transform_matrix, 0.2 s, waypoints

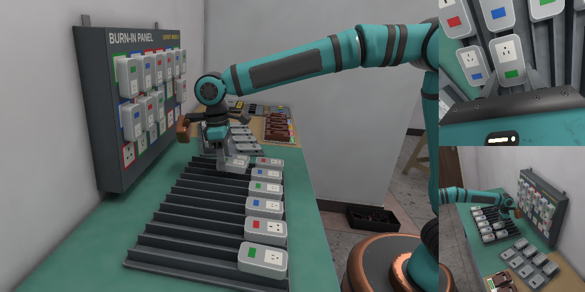R 713 -275 75, -19 9 -98, 43 90 0, 53. Camera 927 427 437, -24 -89 -39, -97 25 4
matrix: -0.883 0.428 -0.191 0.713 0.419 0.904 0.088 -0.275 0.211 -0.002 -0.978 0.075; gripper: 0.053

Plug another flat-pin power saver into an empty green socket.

matrix: -0.903 0.428 -0.026 0.717 0.428 0.904 0.011 -0.292 0.028 -0.001 -1.000 0.110; gripper: 0.047
